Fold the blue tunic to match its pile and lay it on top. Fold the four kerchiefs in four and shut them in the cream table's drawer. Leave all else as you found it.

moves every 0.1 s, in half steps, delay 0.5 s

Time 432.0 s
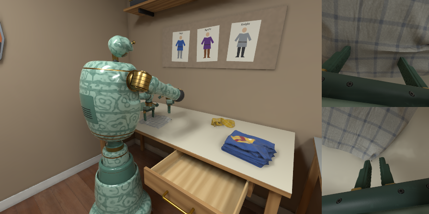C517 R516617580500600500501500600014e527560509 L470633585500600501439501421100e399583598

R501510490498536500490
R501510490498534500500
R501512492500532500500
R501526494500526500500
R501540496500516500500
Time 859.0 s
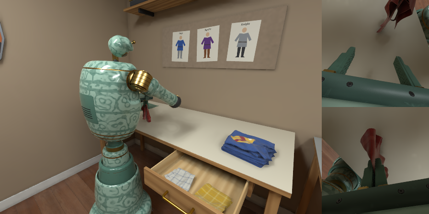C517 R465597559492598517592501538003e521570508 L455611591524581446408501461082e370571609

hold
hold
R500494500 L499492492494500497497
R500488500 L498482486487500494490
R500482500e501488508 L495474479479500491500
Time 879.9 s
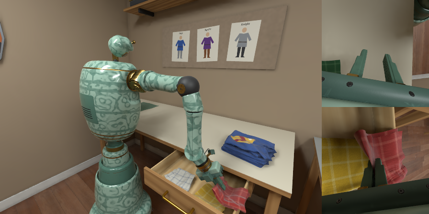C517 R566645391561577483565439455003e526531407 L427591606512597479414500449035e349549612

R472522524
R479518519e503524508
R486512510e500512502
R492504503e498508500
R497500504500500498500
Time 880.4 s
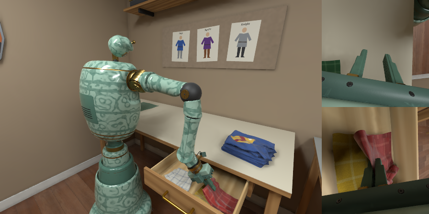C517 R558652398561577483565439455003e529539411 L427591606512597479414500449035e349549612

hold
hold
hold
R500498498500500500510
R500498498500500500507
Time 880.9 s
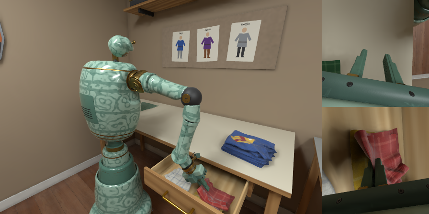C517 R553656402561577483565439455003e530542412 L427591606512597479414500449035e349549612

hold
R500500500
R500500500500500500508
hold
hold
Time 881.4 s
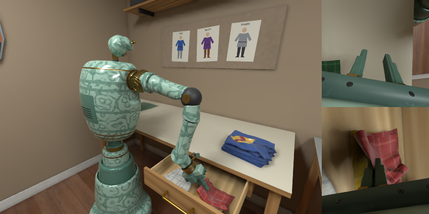C517 R553656402561577483565438455013e530542412 L427591606512597479414500449035e349549612

hold
hold
hold
R491498507
R482498514
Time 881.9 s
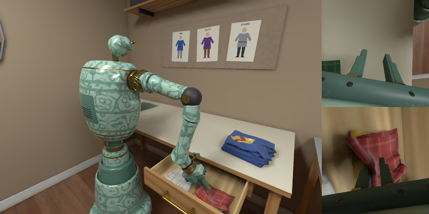C517 R554656402561577483565438455017e530542412 L427591606512597479414500449035e349549612

R480496515
R480496515
R480496513
R478498515
R478498515
R480496513500500500503
R480494513
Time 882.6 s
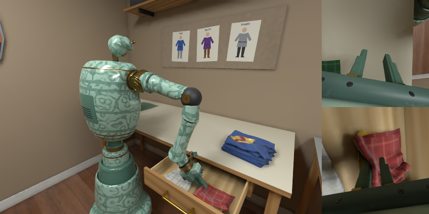C517 R549655405562577483565438455017e530542412 L427591606512597479414500449035e349549612

R480494513
R480496515
R482496514
R487498508
hold
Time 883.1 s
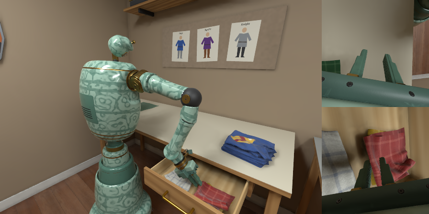C517 R544654408561577483565438455020e530543413 L427591606512597479414500449035e349549612

hold
hold
R500488500500502502505
R498472498499504506515
R498456498499506508500
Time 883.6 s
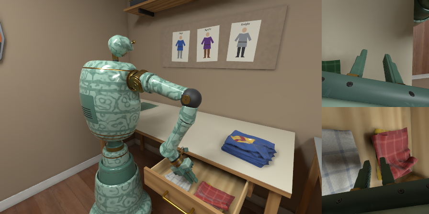C517 R540654411561577483565438455020e530543413 L427591606512597479414500449035e349549612

R499446496501508510509
R502448488500510514500
R507452481501512518507
R510458475503512523500
R512462469502512527508
R515464466502512527500
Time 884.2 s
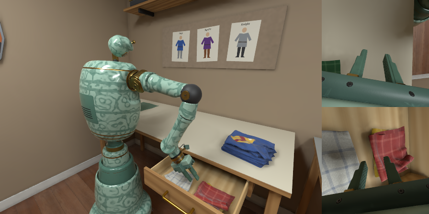C517 R540646411557580480566441453044e527532409 L427591606512597479414500449035e349549612

R515464466504512527507
R515462466504512527500
R515462468502512527504
R512470473501510520500
R510478483502506514500
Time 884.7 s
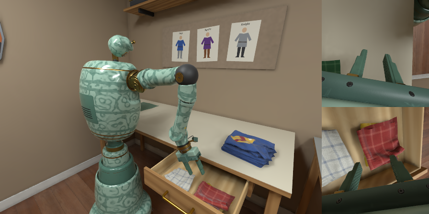C517 R542634405537590476571456445059e521512405 L427591606512597479414500449035e349549612

hold
R500496498502502502500
hold
hold
R507510495502500502496
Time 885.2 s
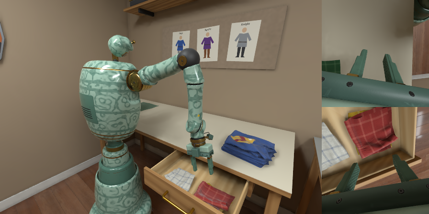C517 R546625397514596476573474437070e528501417 L427591606512597479414500449035e349549612

R517520492506500503487
R528528490511498506500
R534534489513498506491
R536538487515500508500
R538538487515500508492
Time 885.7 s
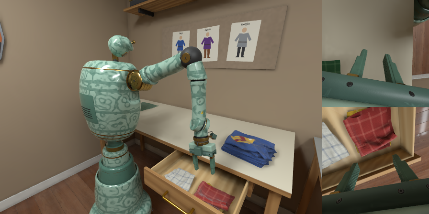C517 R547625396511597477573476436070e530502419 L427591606512597479414500449035e349549612

R536538487515498506500
R534536485515498506496
R528530486511500506500
R519522491508500503500
R511510495504500501500
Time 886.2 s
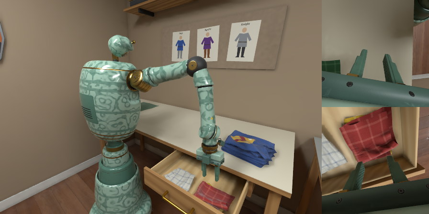C517 R555634393505599488575489434040e538515426 L427591606512597479414500449035e349549612

hold
hold
R500500500500500500500
hold
hold
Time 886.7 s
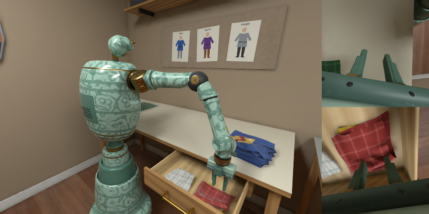C517 R563642391500600499575500434036e538527423 L427591606512597479414500449035e349549612

R498510500
R500522502
R502536502e482530471
R500544502502500500497e470540457
R497542504e462540452
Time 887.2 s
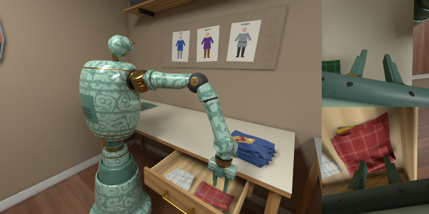C517 R563642391500600500575500434036e538527423 L427591606512597479414500449035e349549612

R502528498e455536447
R506524497e443542444
R503526494e449546459
R501528496498500500500
R501522504
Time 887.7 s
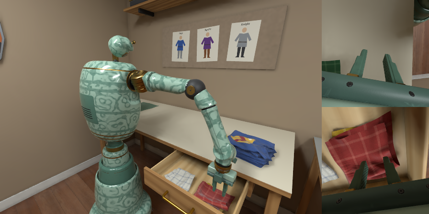C517 R563652391499600501575501434033e532536414 L427591606512597479414500449035e349549612

hold
hold
hold
R498500498
R497500495
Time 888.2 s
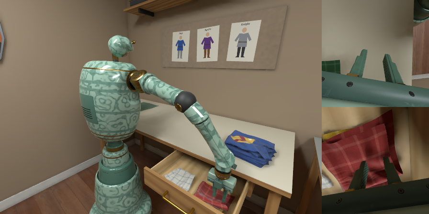C517 R564658391500600501575501434033e523545406 L427591606512597479414500449035e349549612

R493500493
R490502488
R488502486
R488502484
R486502484500500498500
R486502484
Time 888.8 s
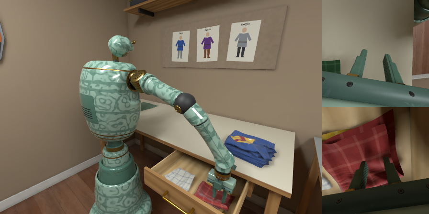C517 R564659390500600500575500434033e522547406 L427591606512597479414500449035e349549612

R486500484
R486500484
R486500486
R486500486
R486500486
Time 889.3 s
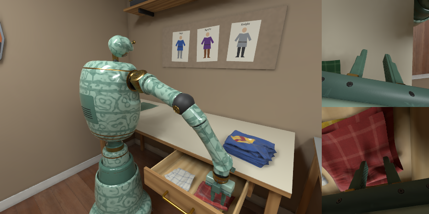C517 R561659387500600500575500434033e520547404 L427591606512597479414500449035e349549612

R488500486
R491500491
hold
hold
hold
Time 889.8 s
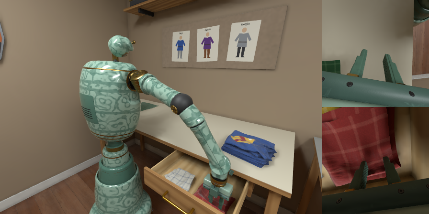C517 R557660383501600500575500434033e518547402 L427591606512597479414500449035e349549612

hold
R500484500
R500474500
R500482502498500502500e521474511
Re524486517
R502498500500500500500e522494517
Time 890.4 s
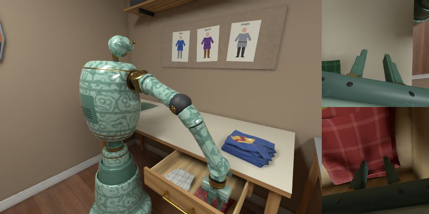C517 R555660381501600500575500434033e517547402 L427591606512597479414500449035e349549612

Re518498515
Re516498514
hold
R500500502e510498514
Re512500512
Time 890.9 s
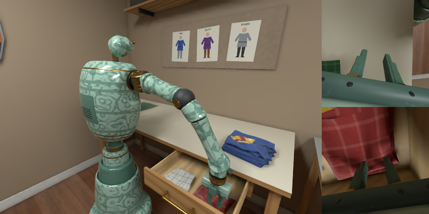C517 R555656381500600499575500434033e521541404 L427591606512597479414500449035e349549612

hold
Re505500509
R498494502500500500503
R499470506
R497448510496500499510e541440538
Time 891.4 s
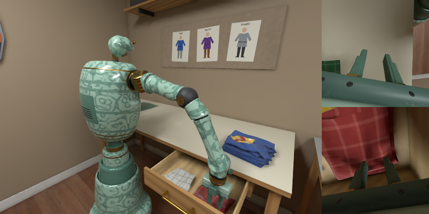C517 R555656381500600500575500434033e526541408 L427591606512597479414500449035e349549612

R494440517490500499500e542428546 Le500496500
R491438521488502496509
R487440520486502496500
R487440522486500496510
R484442524486502496500
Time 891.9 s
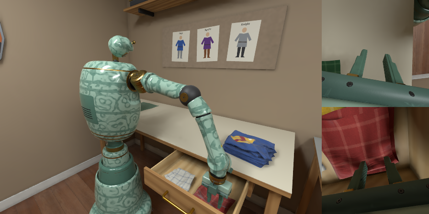C517 R555654382500600500575500434036e529538411 L427591606512597479414500449035e349549612

R487446522488502496505
R490456517490500499500
R492470511494500499500
R495486505
R498496502
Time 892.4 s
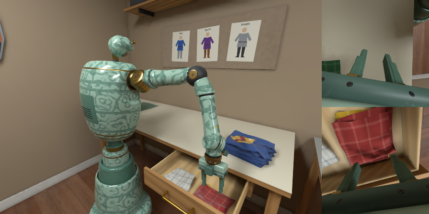C517 R552635388504599487574488434065e536514423 L427591606512597479414500449035e349549612

hold
hold
R500500500498500500500
hold
R503492508502498500500
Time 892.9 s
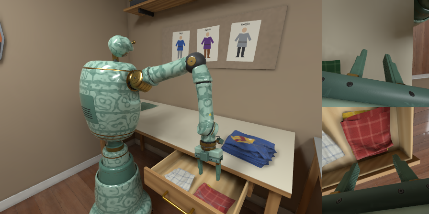C517 R550627391506598481574483435070e535506425 L427591606512597479414500449035e349549612

R505478525504498501500
R508462544506496501500
R514448560508494501500
R514442571510492499500
R514442573512492500500
R512444572512492502500
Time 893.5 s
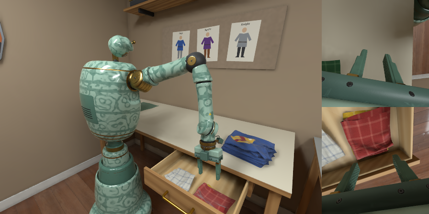C517 R551626393506598481574483435070e535503427 L427591606512597479414500449035e349549612

R511448576510492501500
R505458581508490501500
R498468585506488503500
R495476582503488505500
R493484578501488504500e488478545
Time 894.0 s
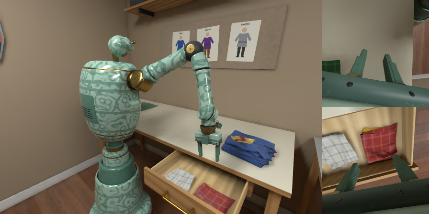C517 R554611410507599490578488439070e534489441 L427591606512597479414500449035e349549612

R492486574502488502500e481476509
R491488565504490503500e478476485
R493488564504490503500e481482479
R493488566502490502500e482486481
R494484574502490502500e484486486
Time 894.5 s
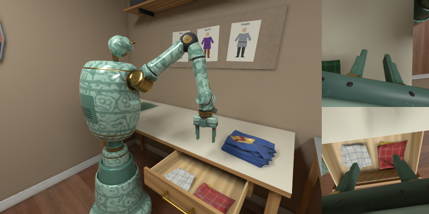C517 R554602432505600495584493447070e530480456 L427591606512597479414500449035e349549612

R493484582502488502500e489490490
R490484585502488502500e494494497
R489482589502488502500e498498502
R489482591504486503500e501500506
R490484587504486503500e505504511
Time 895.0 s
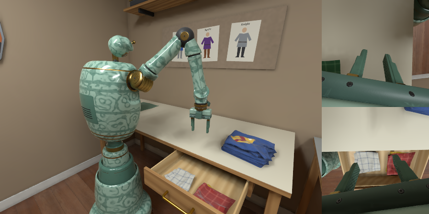C517 R551598452503600497590496456070e525475453 L427591606512597479414500449035e349549612

R492486570502490502500e507506509
R495490548502494502500e505506505
R497496524502496502500e504504503
Re502502498
hold
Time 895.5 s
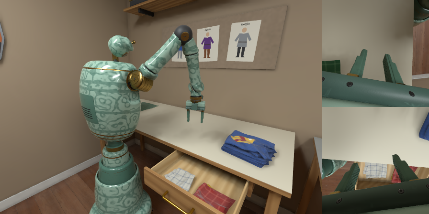C517 R549594476501600499595498468070e525474455 L427591606512597479414500449035e349549612

hold
hold
R500500502502500500500
R499500504508500501500
R501500506514502502500e501504478
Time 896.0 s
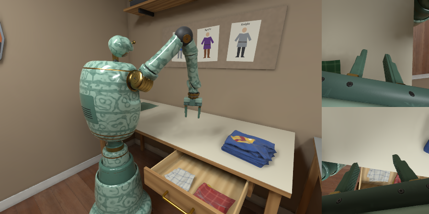C517 R548592485500600499596500472070e526475456 L427591606512597479414500449035e349549612

R503500510518502501500
R505500519524502499500
R505500523530504500500e506522444
R508500527535504499500e504526440
R512500532539504497500e506536432
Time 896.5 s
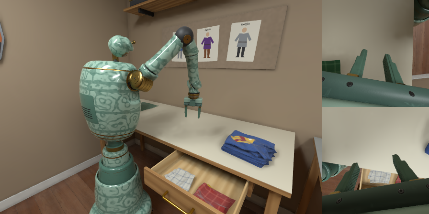C517 R548592486499600503596501472070e526475454 L427591606512597479414500449035e349549612

R515498536543506496500e506548426
R519498539546508492500e505556424
R518498541546510488500e506570426
R520500545546512486500e506582428
R520504547542514486500
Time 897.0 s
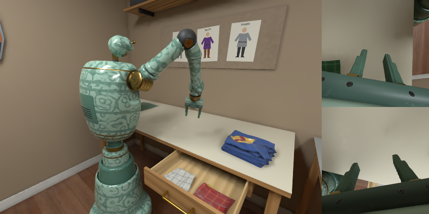C517 R550592492500595530595509471070e527480442 L427591606512597479414500449035e349549612

R519510551538516485500
R512516556534516487500e512618461
R501524563526514487500e513624478
R486532573519512491500e516632502
R468536582511506493500e517628523
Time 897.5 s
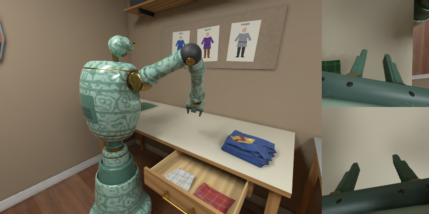C517 R555592503512574566593514467070e529497422 L427591606512597479414500449035e349549612

R450536596503498494500e518626545
R426536607497490494500e521618568
R402534611491480493500
R381524613485468492500
R368518605479460491500
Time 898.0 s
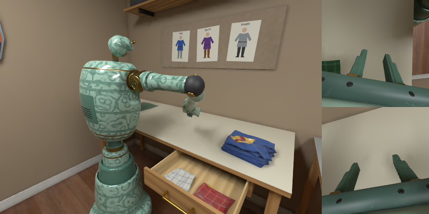C517 R555599521529553580590514459070e532529414 L427591606512597479414500449035e349549612

R359512595473454488500
R353508580472448486500
R350504562470440484500e497526637
R355500540469436479500e489512634
R365494525469436475500e484496631
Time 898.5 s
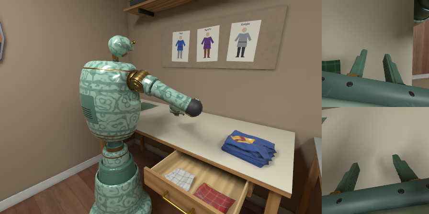C517 R526608553515559579598503480070e538564441 L427591606512597479414500449035e349549612

R392492521471442474500e478484628
R432496525469458473500e473474619
R473496535469482475500e469466609
R500490544471498478500e466460596
R512484544475506480500e466458586
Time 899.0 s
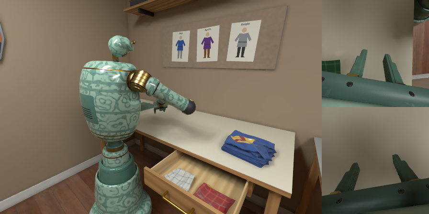C517 R487609569488579560592487536070e537570478 L427591606512597479414500449035e349549612

R513480538478510481500e468460570
R510476532482510483500e467464560
R506474527486508486500e469466550
R503476521490504486500e472470541
R500480514491504489500e477476531
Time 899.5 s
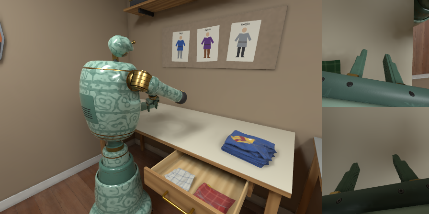C517 R479607579499594533581481556070e528560507 L427591606512597479414500449035e349549612

R501484510493504493500e483482522
R501488506497502495500e488488514
R500494502498500498500
hold
R500498500
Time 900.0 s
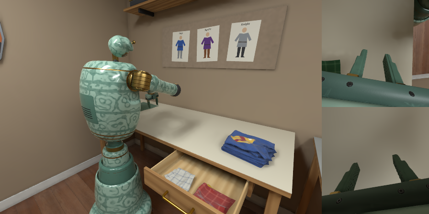C517 R481601586514597520581477554070e520552520 L427591606512597479414500449035e349549612

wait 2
B500501500
B500506500
B500515500
B500524501
B500531501
